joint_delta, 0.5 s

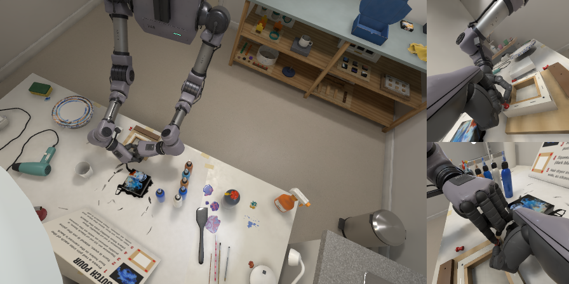R joints 33 -10 53 42 -82 -19, 529 1 786, -54 48 -69, 76 63 -15, 11, tips 15 28 108, 22 65 110, 5 43 74, -11 40 66, -27 37 59. L joints 21 -9 77 52 -82 -76, 531 3 809, 9 -43 -90, -18 88 -44, 0, tips 21 -44 80, 20 -47 124, 5 -44 74, -11 -40 66, -27 -38 60. Torso joints 462. Base. Camera 959 331 1914, -47 1 -88, -23 96 14

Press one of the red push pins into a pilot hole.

R484504570494465537504t500497500i500503500m500500500r500500500l500500499 L500493517484488516500t500500500i500504499m500500500r500500500l500500500 B500500500
